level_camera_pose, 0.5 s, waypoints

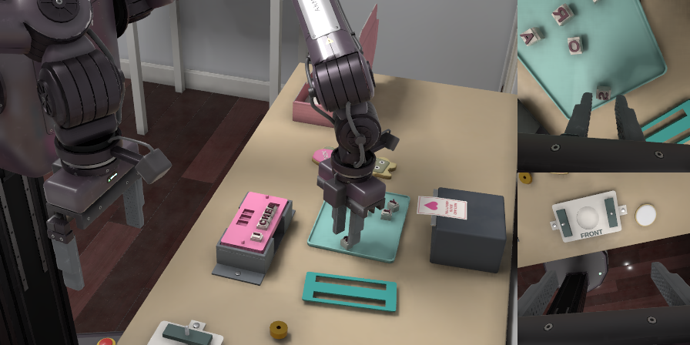R -179 544 629, 0 100 0, -43 0 -90, 110. L 147 756 912, 0 100 0, 59 0 -80, 27. Base. Camera 795, 0 57 82, 100 0 0
R455636407500600500457500410110 L537689478500600500559500420027 B500500500

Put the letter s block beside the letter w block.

L537693478500600500560500420027
